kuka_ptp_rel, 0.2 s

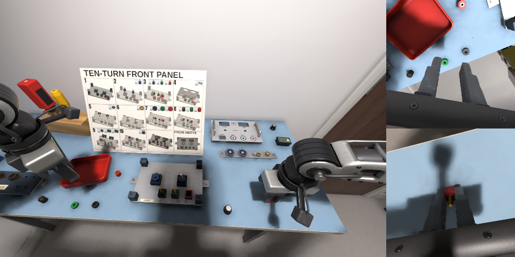R joints 81 66 -111 136 -114 73 77, 276 -228 25, 0 0 -100, 4 100 0, 14. L joints 104 84 -107 134 -92 87 9, 300 311 132, 0 0 -100, -65 -76 0, 28. Torso joints 448. Base. Head 0 46. Camera 121 0 473, 70 0 -72, 0 -100 0

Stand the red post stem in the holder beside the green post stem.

R: PTP_REL {A1 3.61, A2 -0.94, A3 2.66, A4 2.30, A5 5.18, A6 3.46, A7 -6.53}
R: GRIP(0.0)
L: PTP_REL {A1 -0.01, A2 -0.04, A3 -0.01, A4 -0.08, A5 0.02, A6 -0.01, A7 -0.04}
